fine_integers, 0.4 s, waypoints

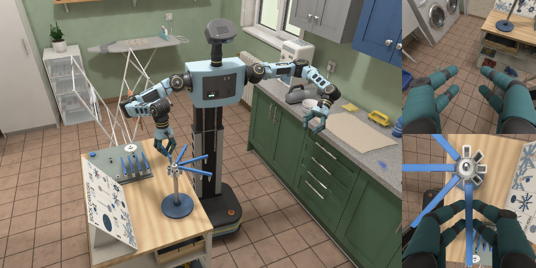R 424 -366 308, 11 2 -99, 26 -97 1, 5, tips 19 -11 130, 19 11 131, -19 10 131, -19 -11 130. L 477 368 330, 38 -67 -65, -87 -49 0, 34, tips 18 25 131, 19 -25 131, -19 -25 131, -19 25 131. Base. Camera 1506 -495 1155, -79 22 -57, 27 96 -1
42424,-36601,30783,-31010,-4064,-1784,532,1858,-1086,13019,1857,1066,13074,-1857,1050,13071,-1857,-1105,13031,47734,36832,33007,21760,-12678,10090,3423,1828,2532,13058,1857,-2511,13116,-1857,-2471,13111,-1857,2481,13080,0,0,0

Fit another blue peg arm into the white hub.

42711,-36293,30761,-30945,-4138,-1885,0,1856,1006,11920,1857,-2106,10995,-1857,-2036,10985,-1857,2077,10977,47685,36815,33028,21752,-12683,10099,3445,1825,2532,13061,1857,-2529,13148,-1857,-2422,13096,-1857,2503,13084,10,0,2
